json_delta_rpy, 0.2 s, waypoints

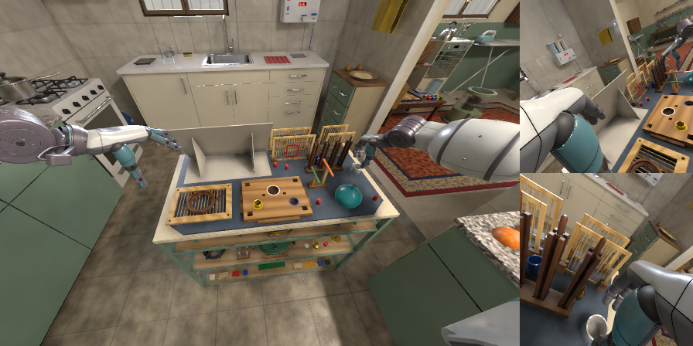R 696 -625 90, 0 1 -100, 96 -29 0, 56, tips 21 20 153, 30 96 155, 6 97 155. L 646 181 280, 8 -29 -95, -72 65 -25, 119, tips 21 14 152, 30 -130 154, 6 -130 154. Base. Head -14 46. Camera 209 -19 629, 68 -16 -72, -24 -97 0

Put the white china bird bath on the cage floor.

{"right": {"position": {"x": 0.2, "y": 1.0, "z": -2.0}, "thumb": {"thumb_x": 0.1, "thumb_y": 0.3, "thumb_z": 0.0}}, "left": {"position": {"x": 0.0, "y": 0.0, "z": -0.2}}, "base": {"forward": 0.1, "left": -0.1, "turn_left": 0.0}}
